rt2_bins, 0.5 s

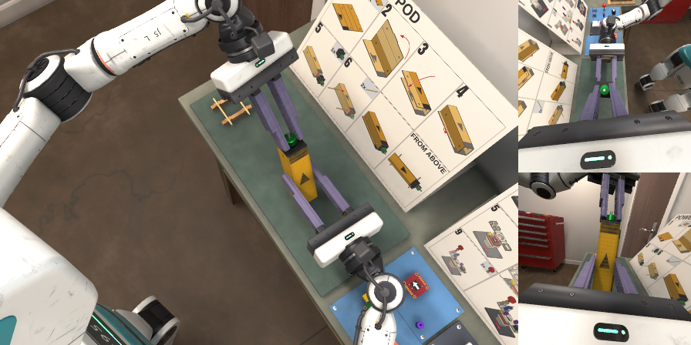R 529 4 110, 28 96 -8, 96 -29 0, 40. L 540 42 206, -13 -63 -77, -99 14 6, 21. Base. Camera 277 -145 940, 23 24 -94, 65 -76 -3

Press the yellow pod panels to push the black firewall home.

0 128 128 128 128 128 128 195 128 128 126 128 128 128 175 128 128 128
